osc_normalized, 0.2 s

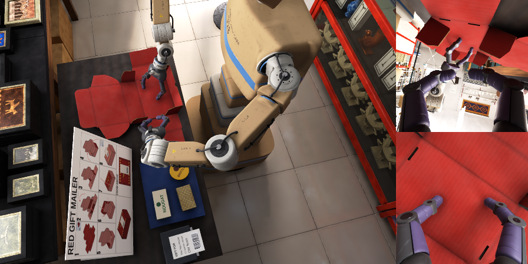R 445 -19 18, 38 29 -88, 60 -80 0, 71, tips 0 -41 146, 0 46 146. L 455 165 121, -11 -86 -49, 97 2 -25, 18, tips 0 17 130, 0 -17 131. Base. Camera 441 700 1191, -13 -38 -92, -97 23 4

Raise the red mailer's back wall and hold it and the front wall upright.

[0.000, 0.000, 0.000, 0.000, 0.000, 0.000, -0.17, 0.000, 0.000, 0.000, 0.000, 0.000, 0.000, 0.030, 0.011, -0.180, -0.046, 0.173, 0.029, 0.71, 0.000, 0.000, 0.000, 0.000, 0.000, 0.000, 0.000, 0.000, 0.000]
